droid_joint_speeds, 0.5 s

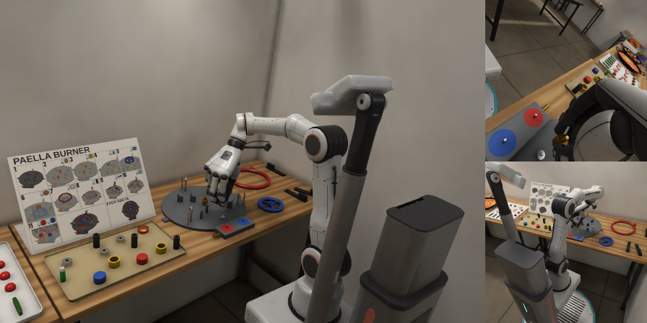R joints 3 10 96 -4 113 -159, 493 91 98, 1 2 -100, -42 91 1, 12, tips 21 50 176, 34 84 178, 8 84 177, -15 61 80, -32 59 73. Torso joints 301. Base. Camera -480 796 760, 72 -57 -39, -58 -81 12

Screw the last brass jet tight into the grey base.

[0.03, 0.06, 0.08, 0.05, -0.13, -0.05, 1.00, 0.000, 0.000, 0.000, 0.000, 0.000, 0.000, 0.000, 0.000, 0.000, 0.000, 0.000, 0.000, 0.000, 0.000, 0.000, 0.000, 0.000, 0.000, 0.000]
